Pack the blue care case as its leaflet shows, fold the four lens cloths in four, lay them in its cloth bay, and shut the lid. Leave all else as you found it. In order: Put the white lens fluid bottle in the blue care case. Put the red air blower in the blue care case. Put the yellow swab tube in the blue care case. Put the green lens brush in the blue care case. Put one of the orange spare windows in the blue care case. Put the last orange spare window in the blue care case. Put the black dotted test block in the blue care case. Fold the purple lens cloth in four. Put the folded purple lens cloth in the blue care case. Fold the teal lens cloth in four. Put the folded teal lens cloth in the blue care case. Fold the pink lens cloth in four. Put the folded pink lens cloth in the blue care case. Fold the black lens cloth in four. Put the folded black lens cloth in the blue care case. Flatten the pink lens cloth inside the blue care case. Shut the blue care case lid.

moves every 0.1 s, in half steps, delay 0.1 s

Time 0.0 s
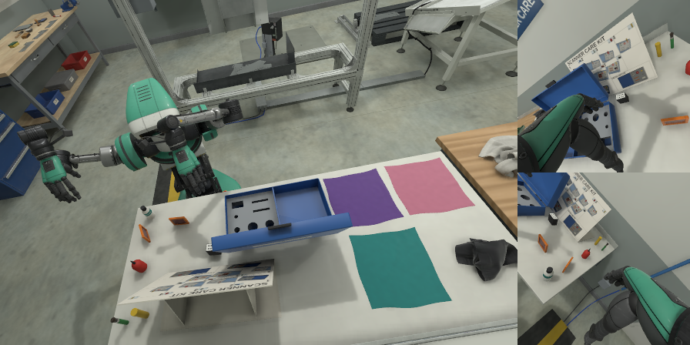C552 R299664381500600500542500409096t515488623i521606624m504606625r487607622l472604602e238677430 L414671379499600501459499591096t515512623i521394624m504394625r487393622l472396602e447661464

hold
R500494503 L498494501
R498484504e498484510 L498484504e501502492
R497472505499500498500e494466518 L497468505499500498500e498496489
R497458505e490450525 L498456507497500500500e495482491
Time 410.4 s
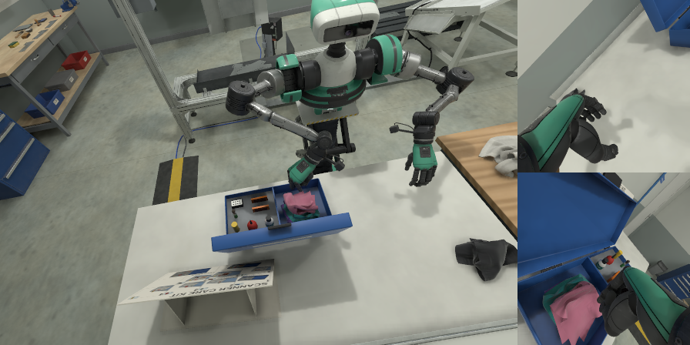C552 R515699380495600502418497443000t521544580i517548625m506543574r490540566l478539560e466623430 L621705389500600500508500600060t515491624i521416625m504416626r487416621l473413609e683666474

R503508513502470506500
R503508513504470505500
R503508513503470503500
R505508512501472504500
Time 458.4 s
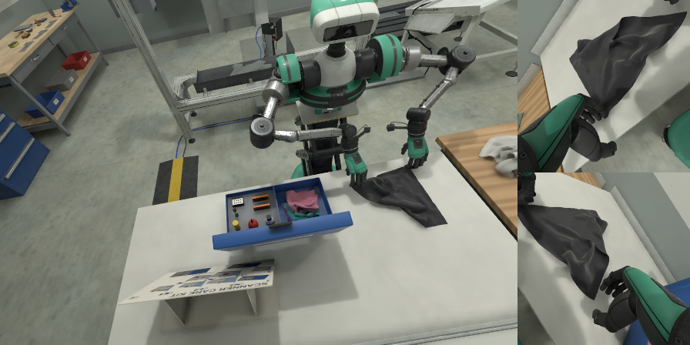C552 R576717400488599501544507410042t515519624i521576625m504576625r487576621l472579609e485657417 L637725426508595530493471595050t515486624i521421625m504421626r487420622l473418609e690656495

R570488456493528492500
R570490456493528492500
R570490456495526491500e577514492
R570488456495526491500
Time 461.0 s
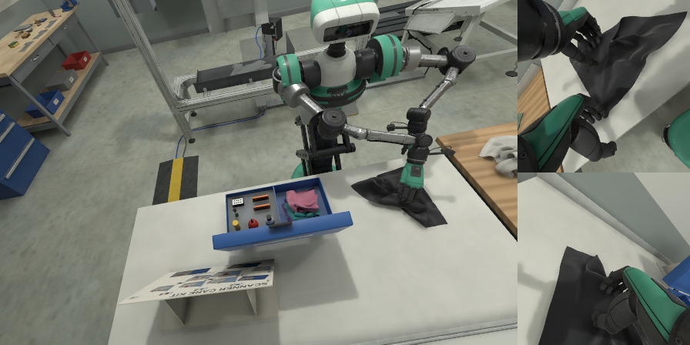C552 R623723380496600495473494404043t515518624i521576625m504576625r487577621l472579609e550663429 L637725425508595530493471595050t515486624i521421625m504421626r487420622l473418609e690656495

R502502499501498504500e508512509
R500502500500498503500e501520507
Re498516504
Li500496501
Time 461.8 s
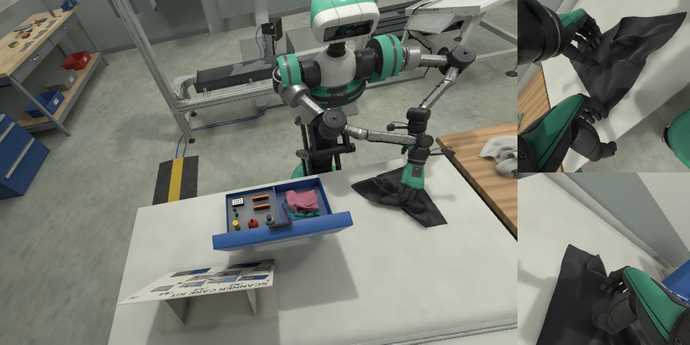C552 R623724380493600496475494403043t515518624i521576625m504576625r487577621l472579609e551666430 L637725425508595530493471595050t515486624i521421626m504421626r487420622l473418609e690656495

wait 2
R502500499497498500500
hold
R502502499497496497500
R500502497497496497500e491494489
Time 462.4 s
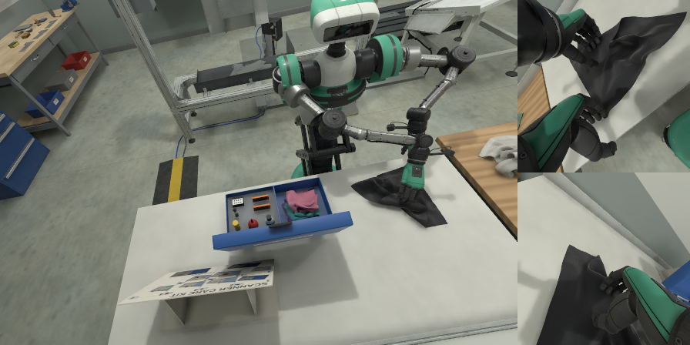C552 R623724380494600494476493403043t515518624i521576625m504576625r487577621l472579609e550666430 L637725426508595530493471595050t515486624i521421625m504421626r487420622l473418609e690656495

R500502497497496497500
R502502499
R502502499497498497500
R502502499497496497500
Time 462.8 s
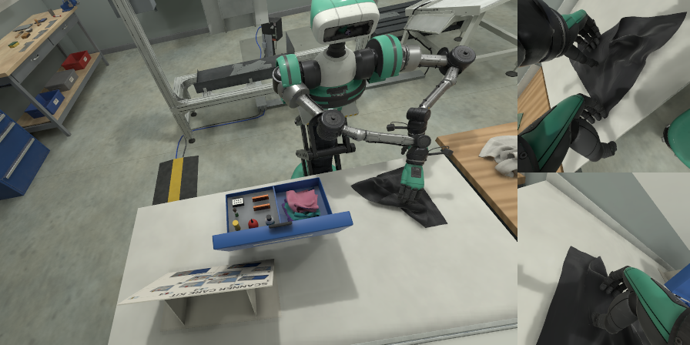C552 R623724379496600492478491403043t515518624i521576625m504576625r487577621l472579609e548665428 L637725425508595530493471595050t515486624i521421625m504421626r487420622l473418609e690656495

R500502500497496497500
R500504500
R502504499497498500500
R502504499497496500500
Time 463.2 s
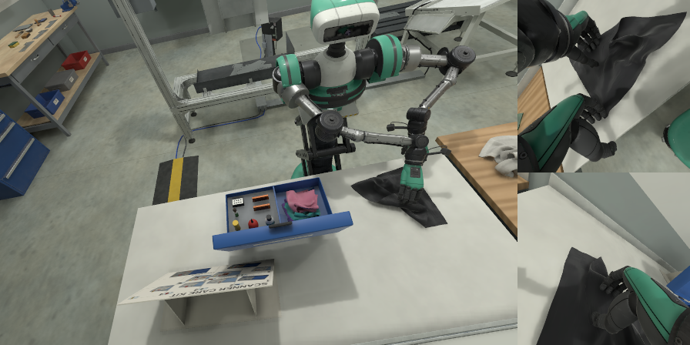C552 R624725379497599490480490403043t515518624i521576625m504576625r487577621l472579609e547666428 L637725425508595530493471595050t515486624i521421625m504421626r487420622l473418609e690656495

R502508499
R500510500
hold
hold
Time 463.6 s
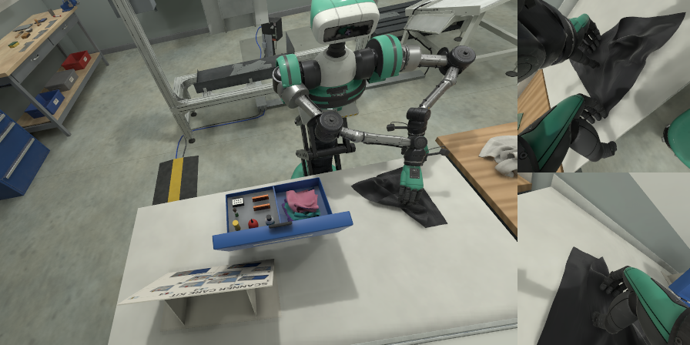C552 R624726379498599489482489402043t515518624i521576625m504576625r487577621l472579609e547666428 L637725426508595530493471595050t515486624i521421625m504421626r487420622l473418609e690656495

hold
Rt500501501i500497500m500497500r500498500l500497500
Rt500507501i500492500m500492500r500492500l500491500
Rt500511500i500488500m500488500r500488500l500487500
Rt500512500i500487500m500488500r500488500l500488500
Rt500503499i500498499m500499499r500494500l500495500
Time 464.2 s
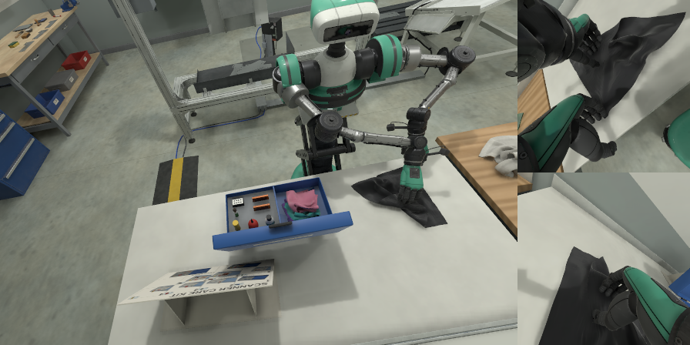C552 R624726379498599490482489402025t515526625i521567626m504566626r487567622l472568609e547666428 L637725426508595530493471595050t515486624i521420625m504421626r487420622l473418609e690656495

Rt501509498i500496499m500498499r500494500l500495500
Rt501514496i500494498m500496499r500495500l500496500
Rt501514496i500492498
Rm500497499
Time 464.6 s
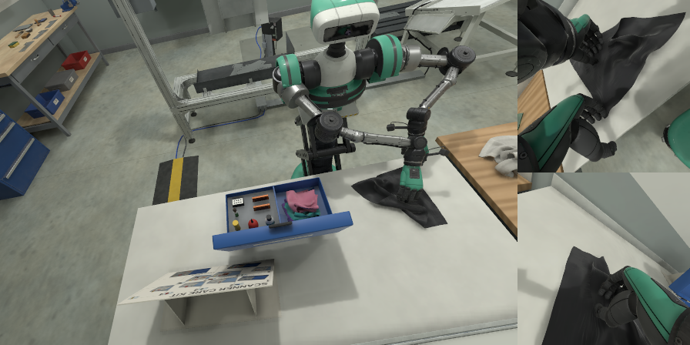C552 R624726379498599489482489402006t516539622i521559624m504561625r487559622l472561609e547666428 L637725426508595530493471595050t515486624i521421625m504421626r487420622l473418609e690656495

Rt500504499m500498499r500498500l500498500 Li501496500
Rt499489504i500505502m500501501r500503500l500502500
Rt499491503r500499500l500499500
Rt500499501i500500501m500499501r500498500l501498500
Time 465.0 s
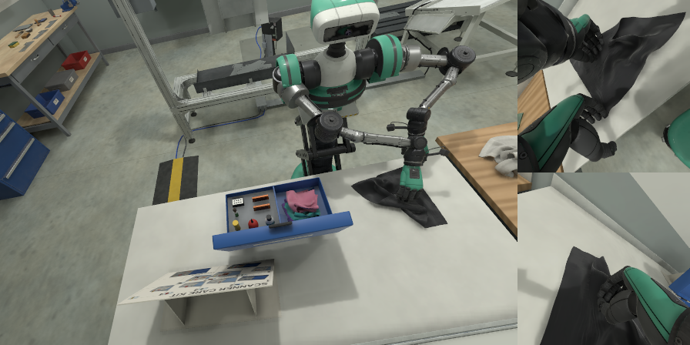C552 R624726379498599489482489402006t515538623i521559624m504560625r487559622l472561609e547666428 L637725426508595530493471595050t515486624i521421625m504421626r487420622l473418609e690656495

Rt500499500i500501500m500501500r500499500l501499500 L500500500500500500500i500497500
Rt500504499i500498499m500499499r500499500l500499500
Rt501508498i500496499m500498499r500499500l500499500
Rt501510497m500497499r500498500
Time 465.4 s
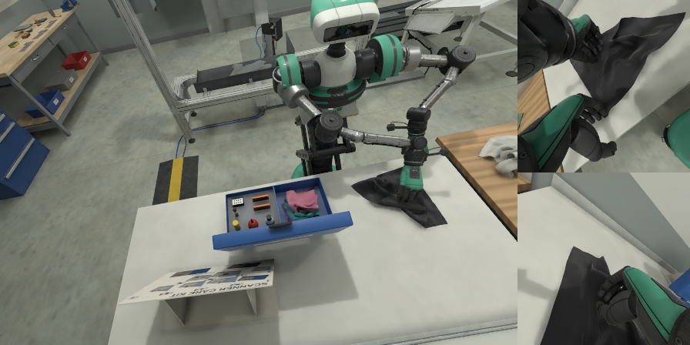C552 R624726379498599489482489402006t515538623i521559624m504560624r487557622l472559609e547666428 L637725426508595530493471595050t515486624i521420625m504421626r487420622l473418609e690656495

Rl500499500
Rt499490503i500504501m500502501r500501500l500501500
Rt499486503i500506501m500505501r500508500l500507500 Li500499501
R500494500t499482503i500511501m500510501r500511500l501509500
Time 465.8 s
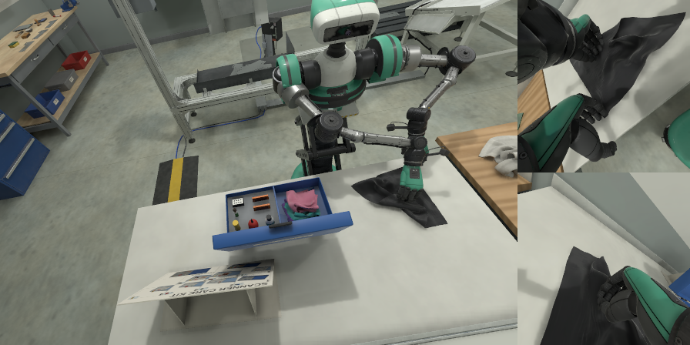C552 R624726379498599489482489402004t516540623i521558625m504559624r487557622l472559609e547666428 L637725426508595530493471595050t515486624i521419625m504421626r487420622l473418609e690656495

R500486500t500483501i500514500m500514500r500515500l500512500
R500484500t500486500i500513500m500513500l500512500 Li500499500
R500486500498500501500t500491500r500510500l500511500
R500492500496502501500l500507500
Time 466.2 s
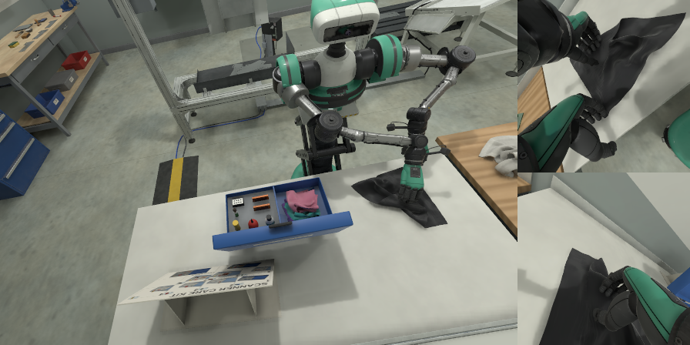C552 R624724379498599489482489402039t515520624i521574625m504574625r487572622l472574609e546665427 L637725425508595530493471595050t515486624i521420626m504421626r487420622l473418609e690656495

R500494500494502500500
R498496501494502500500
R498496501494502502500
R500498500494502502500
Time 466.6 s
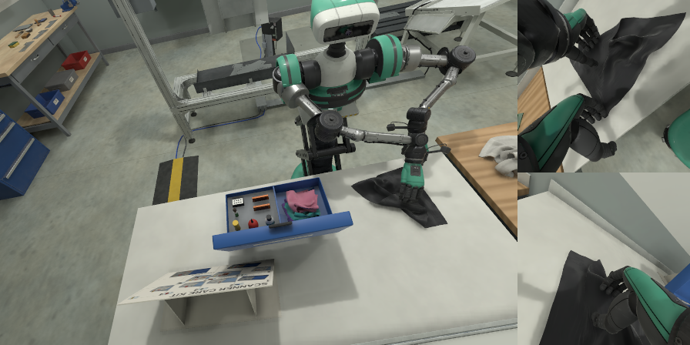C552 R623723379497599486480485403043t515517624i521576625m504576625r487577622l472578609e547665427 L637725425508595530493471595050t515486624i521420626m504421626r487420622l473418609e690656495

R501498502494500502500
R500496500493500501500 Li500500499
R500496500494502500500
R500496500496502501500
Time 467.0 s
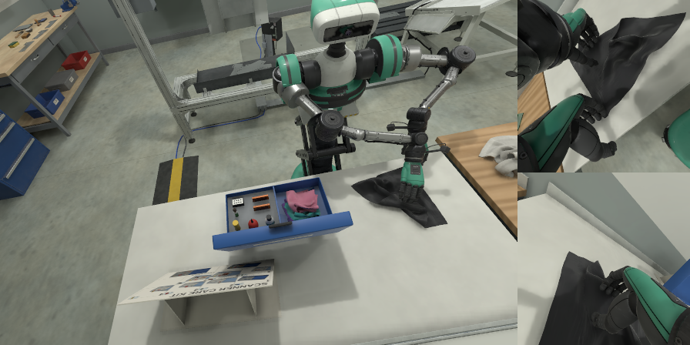C552 R623722379496598481480481404043t515517624i521576625m504576625r487577622l472578609e547665427 L637725425508595530493471595050t515486624i521420625m504421626r487420622l473418609e690656495

R500498503494502502500
R498496501493502501500 Li500500501
R498498501494502500500
R500498500
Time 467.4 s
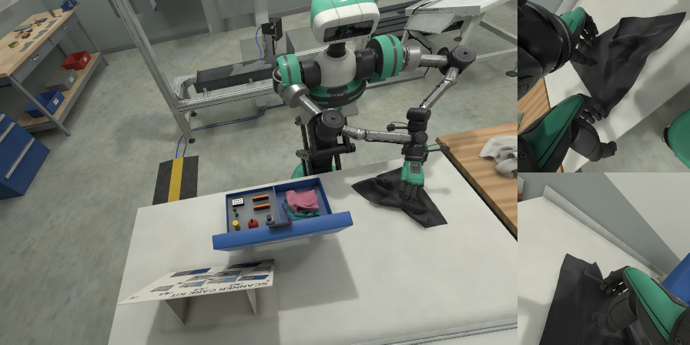C552 R623722379495597477478477405043t515517624i521576625m504576625r487577622l472578609e548665428 L637725425508595530493471595050t515486624i521421625m504421626r487420622l473418609e690656495

R500500500498500501500
hold
hold
hold
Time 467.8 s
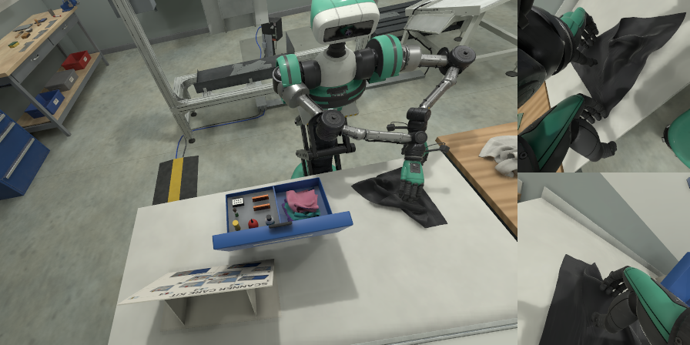C552 R623722379494597476478476405043t515517624i521576625m504576625r487577622l472578609e548665428 L637725425508595530493471595050t515486624i521421626m504421626r487420622l473418609e690656495

R500504500
R500510500
R500514500
R502512499
hold
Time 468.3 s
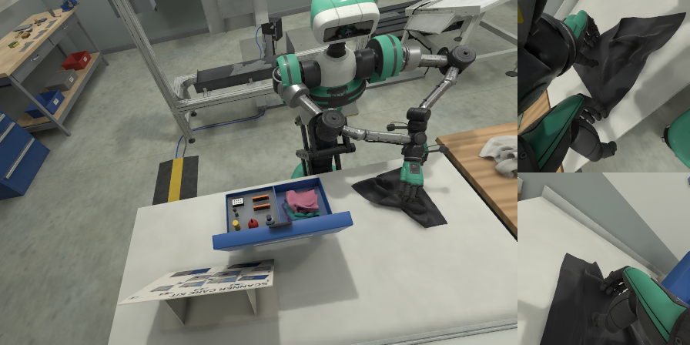C552 R623724379494597476478476405043t515517624i521576625m504576625r487577622l472578609e548666429 L637725425508595530493471595050t515486624i521421626m504421626r487420622l473418609e690656495

R500502500
hold
hold
R499500496
R497500490
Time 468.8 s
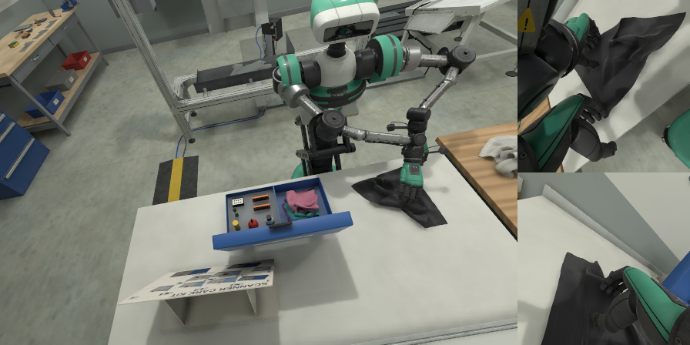C552 R623724379494597476478476405043t515517624i521576625m504576625r487577622l472578609e549666429 L637725425508595530493471595050t515486624i521421626m504421626r487420622l473418609e690656495

R494500487
R494502487
R494502487
R495500485
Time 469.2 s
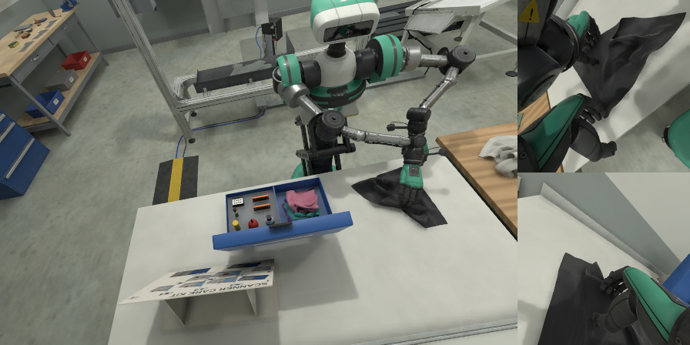C552 R622725376494597476478476405043t515517624i521576625m504576625r487577622l472578609e548666428 L637725425508595530493471595050t515486624i521421626m504421626r487420622l473418609e690656495

R494500484
R495500485
R494502487
R494500487
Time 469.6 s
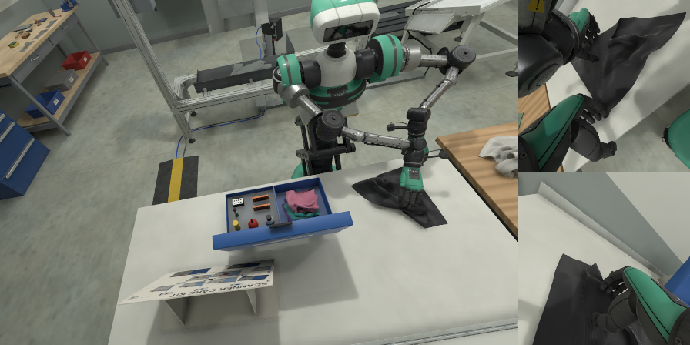C552 R622725373494597476478476405044t515517624i521576625m504576625r487577622l472578609e548666428 L637725425508595530493471595050t515486624i521421626m504421626r487420622l473418609e690656495

R493502485 Li499499499
R494502484
R495502485
R495502485
